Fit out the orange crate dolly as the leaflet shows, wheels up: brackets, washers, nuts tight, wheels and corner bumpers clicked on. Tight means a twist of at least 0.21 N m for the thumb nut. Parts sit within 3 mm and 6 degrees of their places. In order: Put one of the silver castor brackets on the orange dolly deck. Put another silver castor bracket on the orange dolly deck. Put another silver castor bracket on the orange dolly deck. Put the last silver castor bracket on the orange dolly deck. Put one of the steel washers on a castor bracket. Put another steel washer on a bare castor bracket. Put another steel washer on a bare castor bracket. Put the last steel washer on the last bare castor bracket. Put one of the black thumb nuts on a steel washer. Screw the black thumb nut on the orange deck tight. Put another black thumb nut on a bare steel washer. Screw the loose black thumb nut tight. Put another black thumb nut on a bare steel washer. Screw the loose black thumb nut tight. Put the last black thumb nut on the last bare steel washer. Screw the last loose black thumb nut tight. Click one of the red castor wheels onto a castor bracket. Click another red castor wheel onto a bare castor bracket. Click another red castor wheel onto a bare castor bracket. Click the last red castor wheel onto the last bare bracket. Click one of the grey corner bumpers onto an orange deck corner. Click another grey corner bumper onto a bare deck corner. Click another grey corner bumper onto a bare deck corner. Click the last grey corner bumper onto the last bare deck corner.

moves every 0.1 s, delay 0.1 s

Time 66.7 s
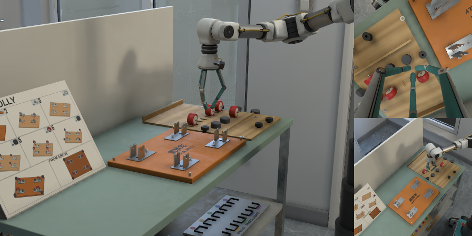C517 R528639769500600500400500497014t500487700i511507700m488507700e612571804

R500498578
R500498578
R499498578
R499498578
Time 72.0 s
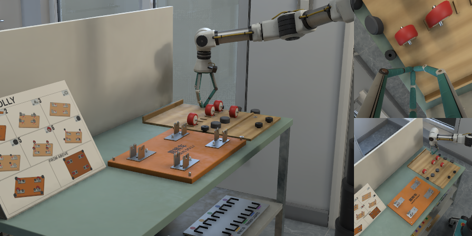C517 R525657841500600500400500496003t500493699i507504699m493504700e609567804

R501490498
R501484498
R501484498
hold
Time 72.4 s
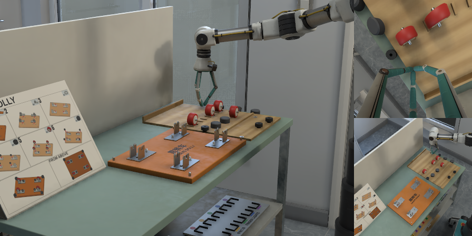C517 R525654841500600500400500496003t500494699i508504700m493504700e610566805

hold
hold
hold
R501487493
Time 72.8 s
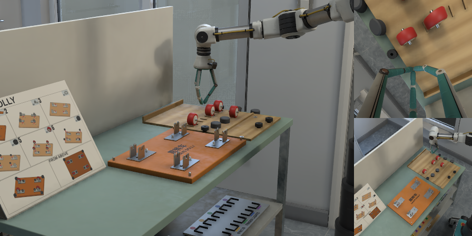C517 R525653840500600500400500496003t500494699i508504700m493504700e611566805

R498478485
R493474467
R488478449
R484484434
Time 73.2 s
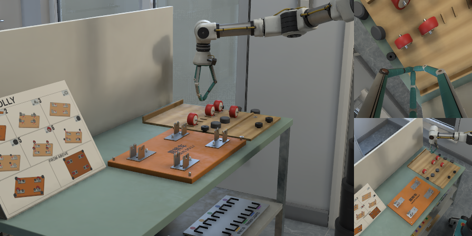C517 R524648835499600500400499496003t500494699i508504700m493504700e612565807

R482488427e493504494
R481490424e488504491
R481491424e484505488
R481492423499501500500e481506485
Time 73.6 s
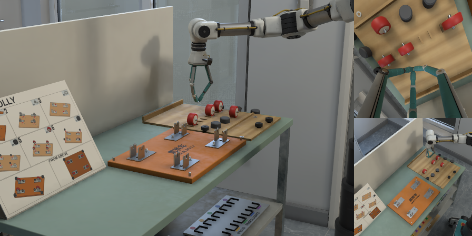C517 R518644812500600500400500496003t500494699i508504700m493504700e611566806

R481492423
R481492423
R481492423
R481492423
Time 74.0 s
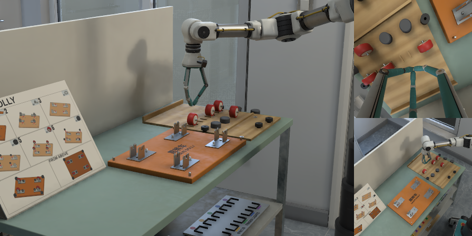C517 R512642788500600500400500497003t500494699i508504700m493504700e605568800

R481492423
R481492423e469503469
R481492423
R481493423
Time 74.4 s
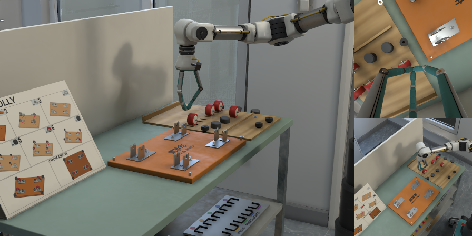C517 R506640764500600500400500497003t500494699i508504700m493504700e596570791

R481494424
R481496424
R481498425
R483506432
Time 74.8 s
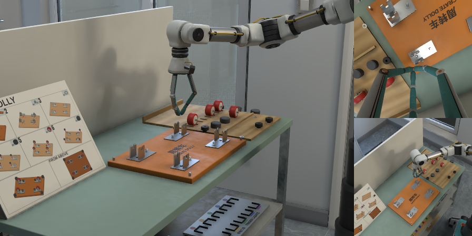C517 R500639736500600500400500497003t500494699i508504700m493504700e584571774

R487515443e480504460
R492523462e488506471
R496525479
R499519492500501500500
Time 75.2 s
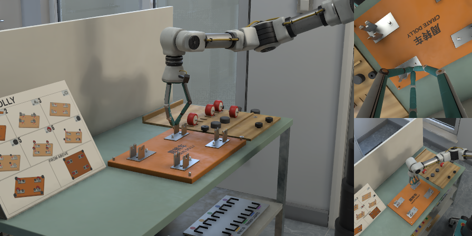C517 R496644722500600500400500497003t500494699i508504700m493504700e579573765

hold
R501504499
hold
hold
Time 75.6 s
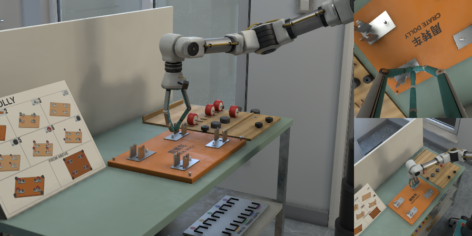C517 R496648722500600500400500498003t500494699i508504700m493504700e579574762

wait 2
R500502499
R499505499501500501500
R499506498
hold
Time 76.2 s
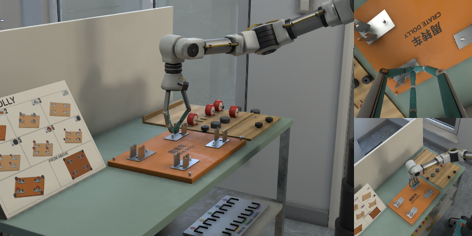C517 R496649721500600500400500498003t500494699i508504700m493504700e579575762

R500503499
R501504499
R501506500
R501506499
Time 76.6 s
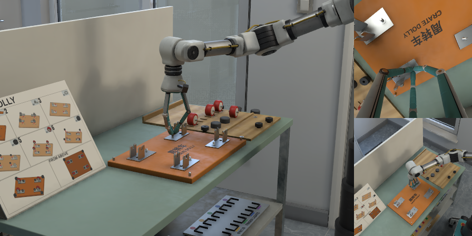C517 R495651721499600500400500498003t500494699i508504700m493504700e579575761

hold
hold
hold
hold
Rt500504498i494497497m506496497
